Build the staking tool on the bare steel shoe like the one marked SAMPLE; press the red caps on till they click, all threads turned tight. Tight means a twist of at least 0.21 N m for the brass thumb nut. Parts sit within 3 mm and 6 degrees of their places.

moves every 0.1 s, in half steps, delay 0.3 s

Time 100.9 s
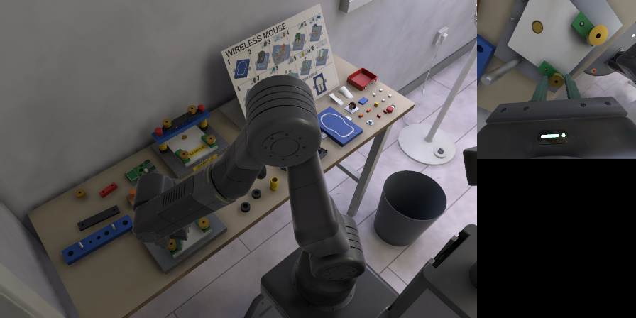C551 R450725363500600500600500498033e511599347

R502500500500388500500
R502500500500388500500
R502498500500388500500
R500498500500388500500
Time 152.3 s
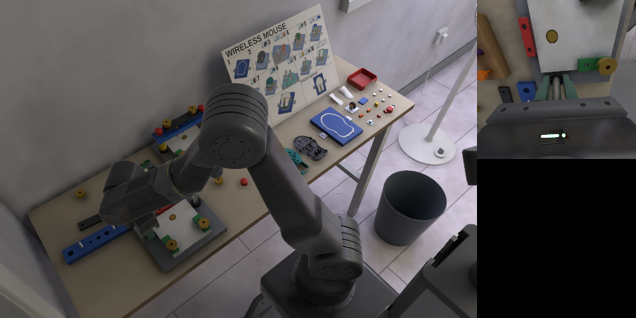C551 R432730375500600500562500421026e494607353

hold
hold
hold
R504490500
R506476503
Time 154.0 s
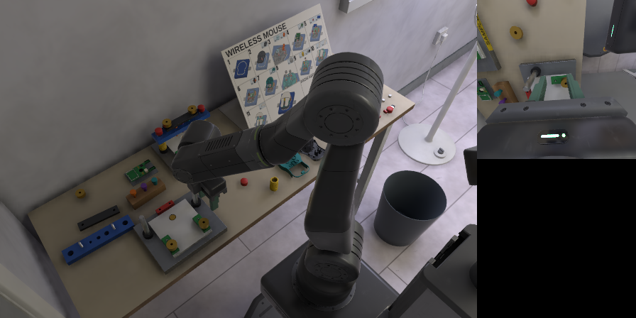C551 R477713389499600500562500421041e533593352

R610502560
R601504569
R583510569
R560520561
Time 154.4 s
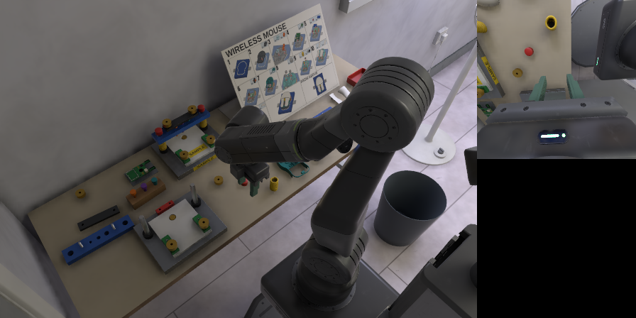C551 R502713399499600499562500421041e547592348

R536526542
R516528522
R505522507
hold
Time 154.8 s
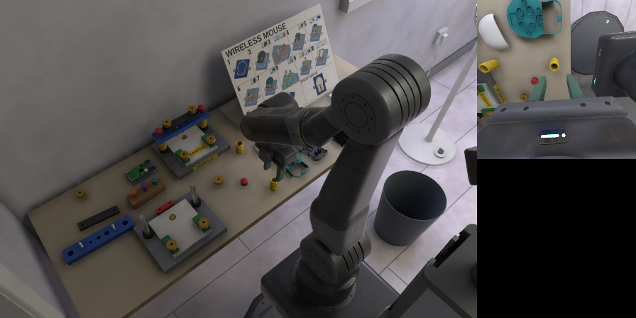C551 R518716413499600499562500421041e545593351

hold
hold
hold
hold
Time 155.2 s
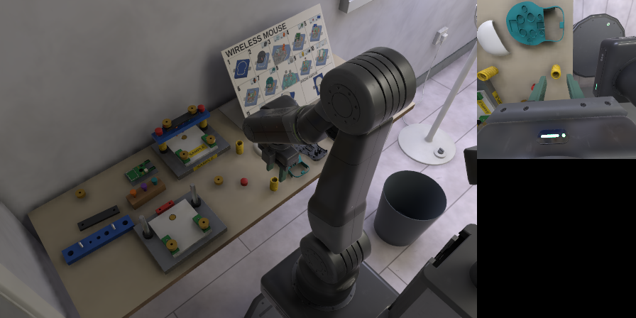C551 R519720414500600500562500421041e542593356

hold
hold
R496500500
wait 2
R500500500
hold
R500502500
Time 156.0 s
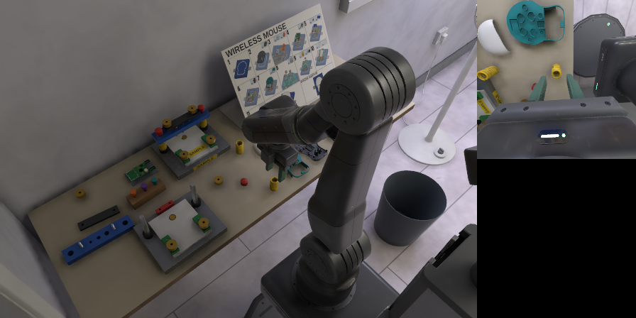C551 R519720414500600500562500421041e541593356

R500512500
R500524500
R500538498
R500544498
R500536500
R502522500
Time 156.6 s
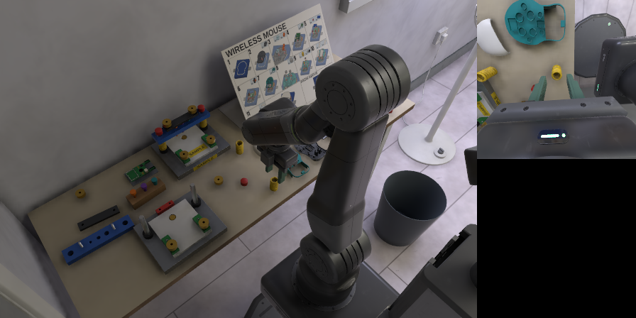C551 R519722414500600500562500421041e540593358

R502510498
hold
hold
R500500500500500500460
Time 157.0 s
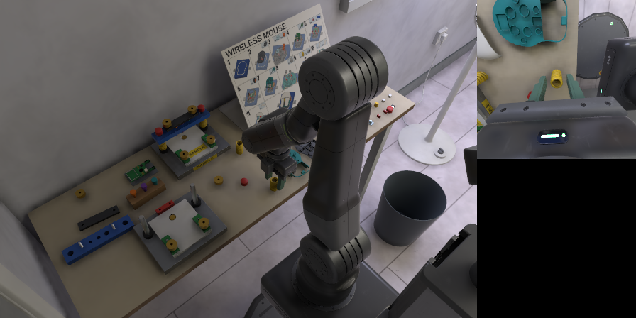C551 R519730414500600500562500421041e535595365

hold
hold
hold
hold
hold
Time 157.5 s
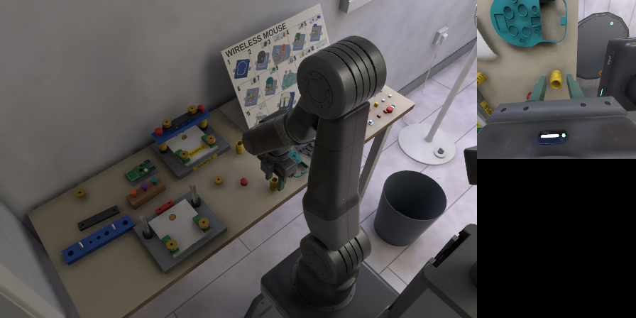C551 R519731414500600500562500421041e534595366

hold
hold
R500480500
R496458500
R487434495
